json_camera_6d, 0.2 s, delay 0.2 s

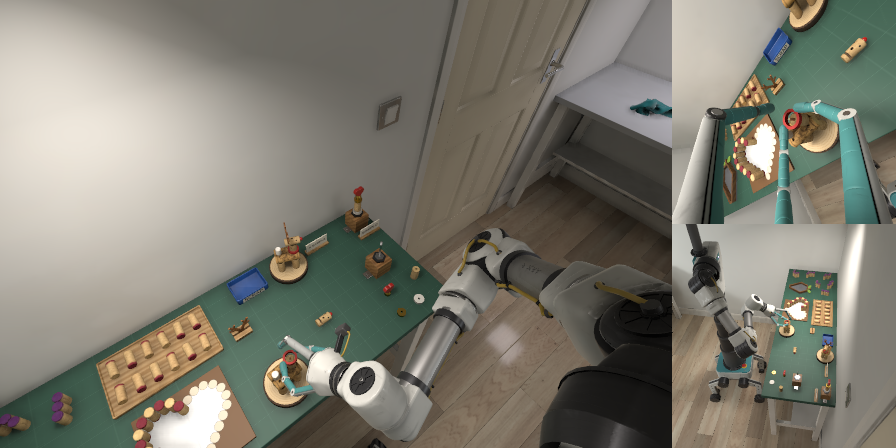R -108 291 801, -58 8 81, 52 80 30, 34, tips 0 -23 199, 21 12 200, -21 12 200. Base. Camera 940, 0 -65 -76
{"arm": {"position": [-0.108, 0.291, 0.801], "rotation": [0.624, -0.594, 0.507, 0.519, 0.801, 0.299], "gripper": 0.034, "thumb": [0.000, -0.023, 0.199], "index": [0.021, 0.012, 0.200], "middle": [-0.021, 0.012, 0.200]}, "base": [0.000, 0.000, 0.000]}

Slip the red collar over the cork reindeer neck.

{"arm": {"position": [-0.108, 0.303, 0.815], "rotation": [0.624, -0.594, 0.507, 0.519, 0.801, 0.299], "gripper": 0.019, "thumb": [0.000, -0.023, 0.200], "index": [0.016, 0.011, 0.199], "middle": [-0.015, 0.011, 0.198]}, "base": [0.000, 0.000, 0.000]}
